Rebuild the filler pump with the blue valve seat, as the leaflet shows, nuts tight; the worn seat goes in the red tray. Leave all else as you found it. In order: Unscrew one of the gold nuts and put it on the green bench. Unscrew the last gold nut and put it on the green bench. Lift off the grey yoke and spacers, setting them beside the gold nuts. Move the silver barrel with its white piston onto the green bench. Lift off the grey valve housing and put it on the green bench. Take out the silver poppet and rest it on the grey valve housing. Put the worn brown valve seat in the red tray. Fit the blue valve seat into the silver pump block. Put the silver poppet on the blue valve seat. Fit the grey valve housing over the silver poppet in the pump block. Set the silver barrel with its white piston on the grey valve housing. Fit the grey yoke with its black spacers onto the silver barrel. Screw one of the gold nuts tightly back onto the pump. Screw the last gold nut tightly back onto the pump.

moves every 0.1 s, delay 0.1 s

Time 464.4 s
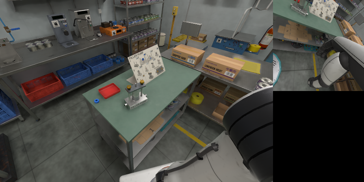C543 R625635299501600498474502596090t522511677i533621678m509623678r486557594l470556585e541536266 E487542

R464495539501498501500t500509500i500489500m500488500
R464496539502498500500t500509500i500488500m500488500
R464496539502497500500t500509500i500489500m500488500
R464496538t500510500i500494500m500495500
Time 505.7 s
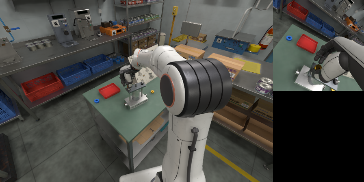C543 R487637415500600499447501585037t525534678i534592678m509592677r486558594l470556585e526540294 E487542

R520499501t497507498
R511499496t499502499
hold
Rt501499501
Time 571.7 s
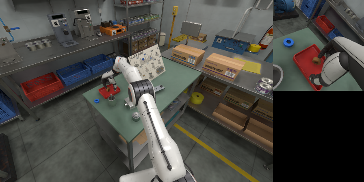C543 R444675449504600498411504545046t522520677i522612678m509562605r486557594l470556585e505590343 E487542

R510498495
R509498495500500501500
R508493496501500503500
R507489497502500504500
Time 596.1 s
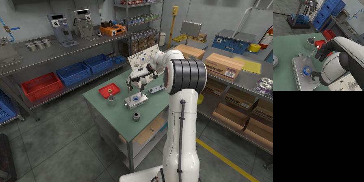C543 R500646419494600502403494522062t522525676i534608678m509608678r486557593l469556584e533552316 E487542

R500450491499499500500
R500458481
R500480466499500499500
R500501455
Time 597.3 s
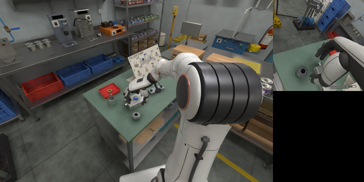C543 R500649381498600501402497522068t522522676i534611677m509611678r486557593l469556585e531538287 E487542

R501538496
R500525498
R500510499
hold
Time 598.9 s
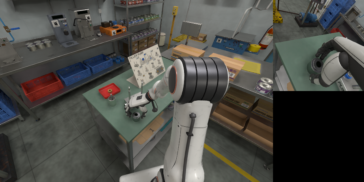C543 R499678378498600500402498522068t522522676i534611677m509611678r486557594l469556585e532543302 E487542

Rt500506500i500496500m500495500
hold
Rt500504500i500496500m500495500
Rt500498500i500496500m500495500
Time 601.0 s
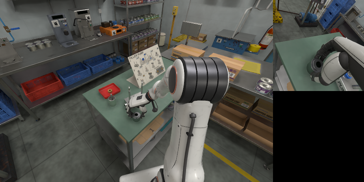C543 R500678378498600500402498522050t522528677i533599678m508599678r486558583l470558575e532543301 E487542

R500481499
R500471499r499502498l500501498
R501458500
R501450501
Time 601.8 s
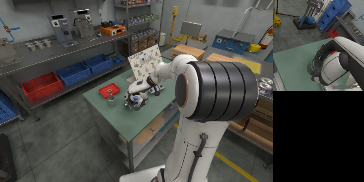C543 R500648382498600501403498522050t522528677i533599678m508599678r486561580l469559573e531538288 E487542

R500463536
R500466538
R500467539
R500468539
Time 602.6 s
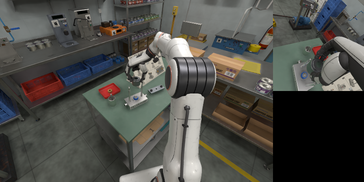C543 R499626416498600500402498522050t522528677i533599678m508599678r486561580l469559573e531547310 E487542

R500547506
R500548501
R501548498
R501546498
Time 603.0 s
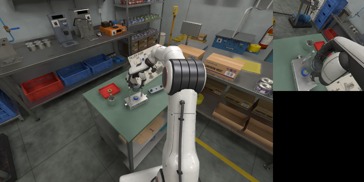C543 R499646419498600500402498522050t522528677i533599678m508599678r486561580l469559573e532553317 E487542

R501537498t501528494
R500525499
R500511499
hold
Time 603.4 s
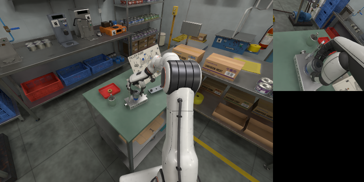C543 R499661419498600500403498522050t521528677i533599678m508599678r486561580l469559573e532556322 E487542

R501497498
hold
R500498499
R499499500
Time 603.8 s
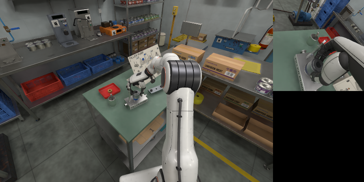C543 R499661419498600501403498522050t521528677i533599678m508599678r486561580l469559573e532556322 E487542

R499501500
R500502500
R500503499
R500503499
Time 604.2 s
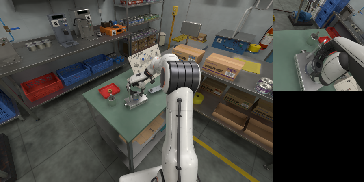C543 R499663419498600500403498522050t521528677i533599678m508599678r486561580l469559573e532557322 E487542

R500503499
R500502499
R501503499
R501503499
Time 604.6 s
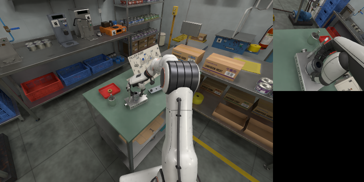C543 R499665419498600501403498522050t521528677i533599678m508599678r486561580l469559573e532557323 E487542

R501503499
R500503498
R500503498
R501502499
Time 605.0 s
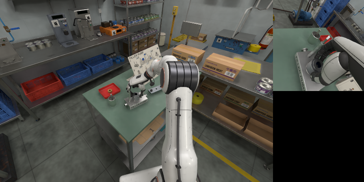C543 R499667419498600501403498522050t521528677i533599678m508599678r486561580l469559573e532558324 E487542

R501501499
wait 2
Rt501515498i499493499m500493498
Rt499500500i500499500m500499500
Rt500499500i500501500m500501500
Rt500499500i500502500m500501500
Rt500499500i500502500m500502500
Rt500498500i500502500m500502500
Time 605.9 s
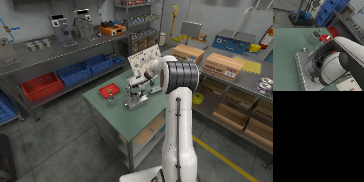C543 R499668419498600501403498522054t521526677i534601679m508601678r486561580l469559573e532558324 E487542

Rt500492500i500510500m500511500r500499502l501498503
R500498499t501494500r500497509l501496505
R500496499t501498500m500507500r500499507l501498507
R500490499r500499504l500499504
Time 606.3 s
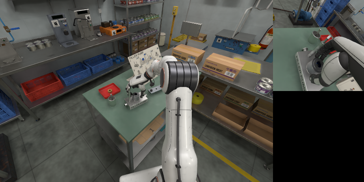C543 R499668419498600501403498522069t521520677i534610679m508610678r486559583l469557575e532558324 E487542

R501478499t500502500r500500503l500500502
R501465499l500500502
R500453499r500500503l501500502
R500447499r500500503l501500502
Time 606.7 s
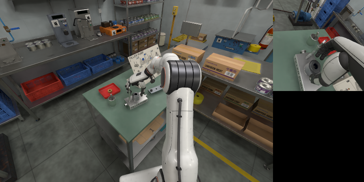C543 R499659419498600501403498522069t521521677i534612679m508612678r486558589l469556580e532555321 E487542

R499444499r500500503l501500502
R494446499l500500503
R481453497r500499502
R467465495
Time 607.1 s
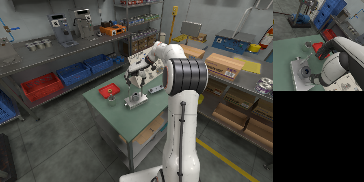C543 R498636419498600501403498522069t521521677i534612679m508612678r486558592l470556583e531551315 E487542

R454483493l501500501
R448498492
R446507492
R448511492500500501500
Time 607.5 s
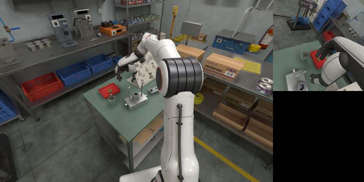C543 R477628417499600500403499522069t521521677i534612679m508612678r486557594l470556585e524550313 E487542

R450518492
R456527493
R466538495
R478544496
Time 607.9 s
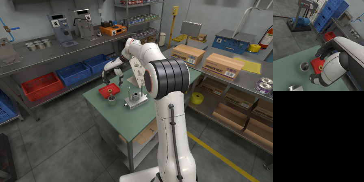C543 R459635414499600500403499522069t521521677i534612679m508612678r486557594l470556585e518551314 E487542

R490540498
R498529499
R502515499
hold
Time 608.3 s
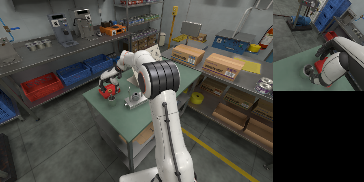C543 R452651413498600500402499522069t521521677i534612679m508612678r486557594l470556585e515554318 E487542

hold
hold
hold
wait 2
R502499499
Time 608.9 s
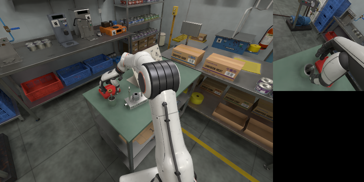C543 R452653414498600500403498522069t521521677i534612679m508612678r486557594l470556585e515554318 E487542

hold
hold
R500509499
R500520500
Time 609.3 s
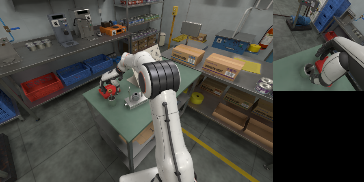C543 R453653414498600501403498522069t521521677i534612679m508612678r486557594l470556585e515554318 E487542

R500528499
R500528499
R501528499
R501526499
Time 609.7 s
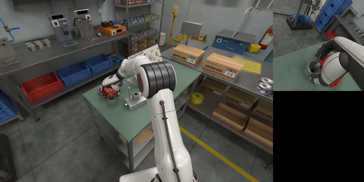C543 R452665414498600500403498522069t521521677i534612679m508612678r486557594l470556585e514557321 E487542

R501518499
R501509499
R501503499
hold
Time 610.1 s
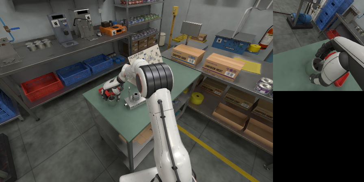C543 R452672413498600500403498522069t521521677i534612679m508612678r486557594l470556585e513560324 E487542

hold
Rt500503500i500496500m501496500
Rt500505500i500494500m501494500
Rt500505500i500494500m500494500
Rt500505500i500493500m500494500
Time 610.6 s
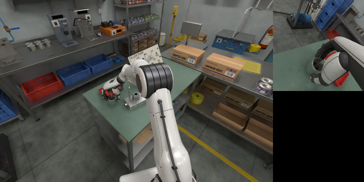C543 R452672414498600500403498522061t521525677i534607679m509607678r486557594l470556585e513560324 E487542

Rt500504500i500493500m500494500
Rt500504500i500493500m500494500
Rt500500499i500497499m500498499
Rt501512498i499493498m500494498r500500498l500500498
Rt502525495i499488497m499489496r500500496l500500496
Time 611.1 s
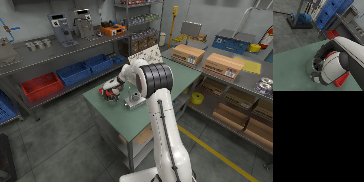C543 R452672414498600500403498522053t521527677i534601678m509602678r486557594l470556585e513560324 E487542

Rt503534492i498484496m499485495r500500496l501500496
Rr500500496l501501496
Rt502533492i498482496m500483495r500500496l501501496
Rr500500496
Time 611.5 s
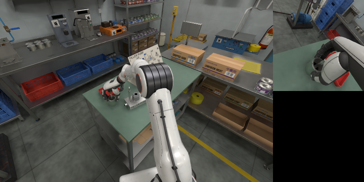C543 R452673413498600500403498522049t522530676i534600678m508601678r486557589l470556580e513560324 E487542

Rr500501496l500501497
Rr500501496l500501497
R501498499
R501494499r499501496l500501497
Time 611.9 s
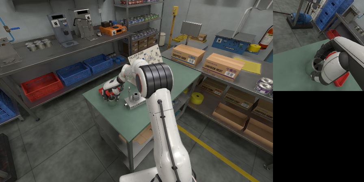C543 R452672413498600500403498522049t522530677i534599678m509601678r486558583l470558575e513560324 E487542

R501489500
R501477500
R501466499t503534491r500502499l500501499
R501453499
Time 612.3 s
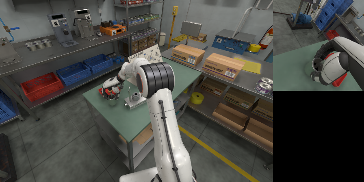C543 R452665413498600500403498522049t521529677i535599678m509601678r486559580l469559573e514557321 E487542

R501446500
R501443500r499502499
R503444499
R510446500
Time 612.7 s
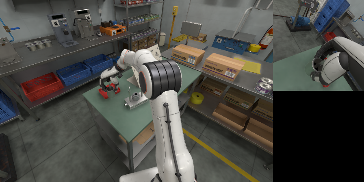C543 R452645413498600501403497522049t521530677i535599678m509601678r486561580l469560572e515553316 E487542

R519448502
R530455503
R538463504
R546471505
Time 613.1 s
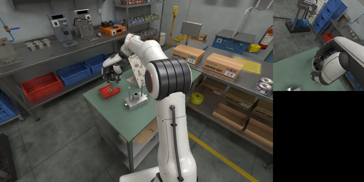C543 R462625415498600501403498522049t521530677i535599678m509601678r485561579l469560572e519550312 E487542

R550477506
R552481506
R551485505
R550497505
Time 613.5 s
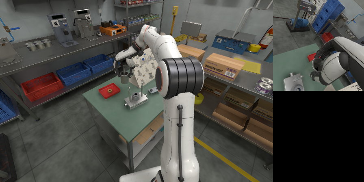C543 R483616417497600501403497522049t521530677i535599678m509601678r485561579l469560572e526548311 E487542

R545512505t504534491i497483496
R531531503
R516544501
R505551500
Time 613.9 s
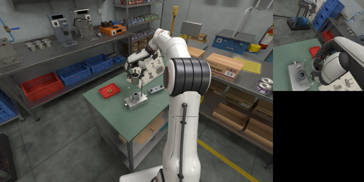C543 R499625419497600501403497522049t522530677i534599678m509601678r485561579l469560572e531550313 E487542

R501549499
R500539498
R500526498
R501512499
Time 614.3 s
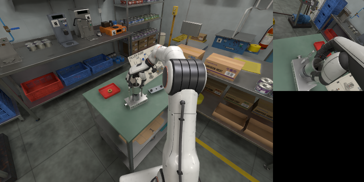C543 R499646419498600500403498522049t522530677i534600678m509601678r485561579l469560572e532553318 E487542

R500502499
hold
hold
hold
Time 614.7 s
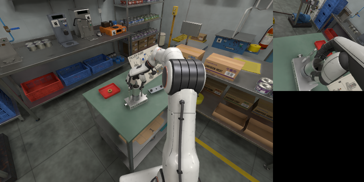C543 R499647419498600500403498522049t522530677i534600678m509601678r485561579l469560572e532553318 E487542

hold
hold
R500497498
hold
R500497499
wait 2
R500498499
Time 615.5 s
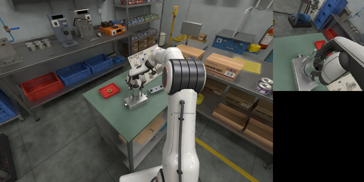C543 R499647419498600500403498522049t522530677i534600678m509601678r485561579l469560572e532553318 E487542

R500500499
R501502499
R501503499
R501503499
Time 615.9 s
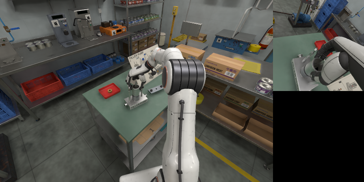C543 R499648419498600500403498522049t522530677i534600678m509601678r485561579l469560572e532553318 E487542

R500502499
R500502499
R500503499
R501502499
